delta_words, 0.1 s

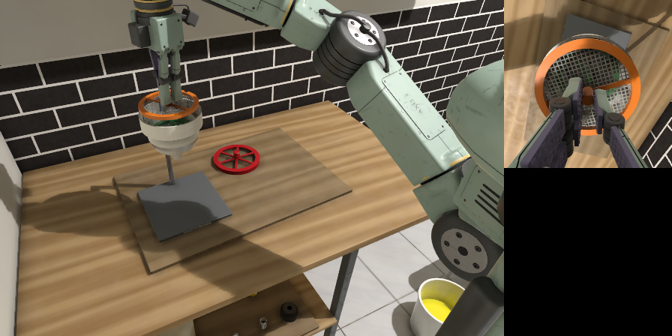R -165 306 646, 0 100 0, -71 0 70, 11. Base. Camera 1403, 0 61 80, 100 0 0

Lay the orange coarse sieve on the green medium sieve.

R right 1 down 11 away 1 ccw 2 close 11 B500500500
